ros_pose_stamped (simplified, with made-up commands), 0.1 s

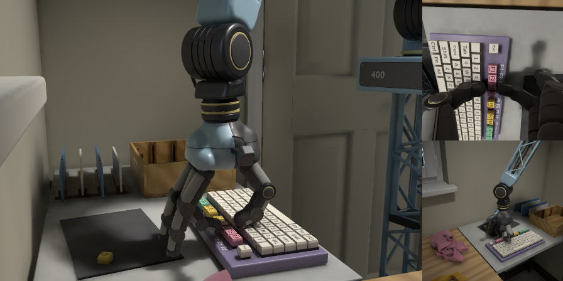R 669 39 40, -5 2 -100, 96 -28 -5, 20, tips 0 -25 158, 30 94 177, 0 18 161, -30 95 176. Base. Camera 1053 587 306, -54 -82 -18, -84 54 0
pose: {position: {x: 0.6691, y: 0.0389, z: 0.0396}, orientation: {x: -0.799, y: -0.600, z: 0.016, w: 0.022}}
gripper: {position: 0.0205}
thumb: {thumb_x: 0.0000, thumb_y: -0.0253, thumb_z: 0.1584}
index: {index_x: 0.0303, index_y: 0.0944, index_z: 0.1767}
middle: {middle_x: 0.0000, middle_y: 0.0185, middle_z: 0.1609}
ring: {ring_x: -0.0303, ring_y: 0.0953, ring_z: 0.1763}
base: {forward: 0.0000, left: 0.0000, turn_left: 0.000}

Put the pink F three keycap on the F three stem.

pose: {position: {x: 0.6770, y: 0.0362, z: 0.0504}, orientation: {x: -0.781, y: -0.625, z: 0.016, w: 0.017}}
gripper: {position: 0.0207}
thumb: {thumb_x: 0.0000, thumb_y: -0.0233, thumb_z: 0.1584}
index: {index_x: 0.0303, index_y: 0.1044, index_z: 0.1717}
middle: {middle_x: 0.0000, middle_y: 0.0195, middle_z: 0.1599}
ring: {ring_x: -0.0303, ring_y: 0.1053, ring_z: 0.1713}
base: {forward: -0.0001, left: 0.0000, turn_left: 0.000}
